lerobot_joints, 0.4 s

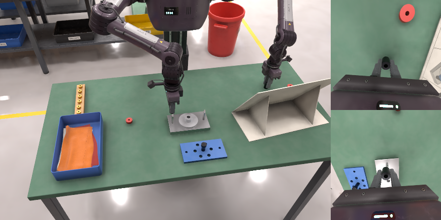R joints 94 17 -112 94 -69 2 70, 456 -43 989, 0 0 -100, -99 -11 0, 23. L joints 86 111 -130 112 -49 -14 7, 194 486 887, -1 0 -100, 98 20 -1, 22. Torso joints 864. Base. Camera 1329 -88 1872, -70 1 -72, 3 100 -1
{"right_j1.pos": 93.9, "right_j2.pos": 17.4, "right_j3.pos": -112.3, "right_j4.pos": 93.7, "right_j5.pos": -68.5, "right_j6.pos": 2.2, "right_j7.pos": 69.8, "right_grip.pos": 21, "left_j1.pos": 86.4, "left_j2.pos": 111.1, "left_j3.pos": -129.7, "left_j4.pos": 112.4, "left_j5.pos": -48.9, "left_j6.pos": -14.1, "left_j7.pos": 7.1, "left_grip.pos": 20, "t1.pos": 863.6, "forward.pos": 0.0, "left.pos": 0.0, "turn_left.pos": 0.0}

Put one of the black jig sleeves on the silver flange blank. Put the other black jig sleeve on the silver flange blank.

{"right_j1.pos": 92.9, "right_j2.pos": 16.8, "right_j3.pos": -112.4, "right_j4.pos": 93.9, "right_j5.pos": -68.0, "right_j6.pos": 1.2, "right_j7.pos": 70.6, "right_grip.pos": 0, "left_j1.pos": 86.4, "left_j2.pos": 111.1, "left_j3.pos": -129.8, "left_j4.pos": 112.4, "left_j5.pos": -48.9, "left_j6.pos": -14.1, "left_j7.pos": 7.1, "left_grip.pos": 0, "t1.pos": 863.6, "forward.pos": -0.2, "left.pos": 0.1, "turn_left.pos": 0.0}
